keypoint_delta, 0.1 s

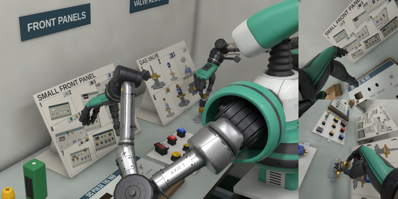R 271 661 1560, 1 100 0, -77 1 -64, 9, tips 15 30 124, 16 63 125, 6 43 69, -9 40 61, -21 40 55. L -115 569 1061, 0 100 0, 78 0 -62, 96, tips 15 12 123, 21 -106 124, 4 -106 125, -13 -107 122, -28 -104 102. Base. Camera 779, 2 41 91, 100 -4 0

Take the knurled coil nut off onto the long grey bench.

R500498500485501501515501501t501518494i503481493m500500498r500500498l501501498 L500500500 B500500500
